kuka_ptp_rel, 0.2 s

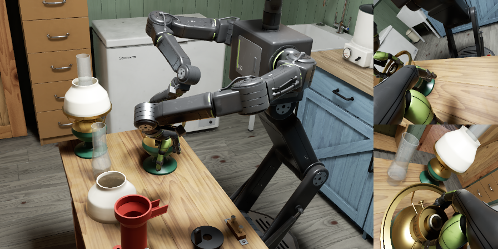R joints 99 11 -110 111 -109 99 -35, 421 -48 200, -1 1 -100, 70 -71 -2, 66, tips 14 6 125, 25 87 126, 6 87 125, -10 41 61, -21 40 55. L joints 96 34 -114 67 -42 88 65, 481 199 198, 0 0 -100, 76 65 -1, 96, tips 15 12 123, 24 -104 125, 7 -106 126, -10 -40 66, -21 -39 60. Torso joints 457. Base. Camera 879 1259 939, -35 -81 -48, -92 38 4

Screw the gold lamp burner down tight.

R: PTP_REL {A1 -0.61, A2 -4.84, A3 -0.11, A4 -11.18, A5 13.20, A6 4.43, A7 16.60}
R: GRIP(51.2)
R: SET_ring({ring_x 0.0, ring_y 0.0, ring_z -1.3})
R: SET_little({little_x -0.2, little_y -0.2, little_z -1.0})
L: PTP_REL {A1 -0.09, A2 -0.02, A3 -0.02, A4 -0.01, A5 -0.03, A6 -0.08, A7 -0.04}
SET_torso({t1 0.9})
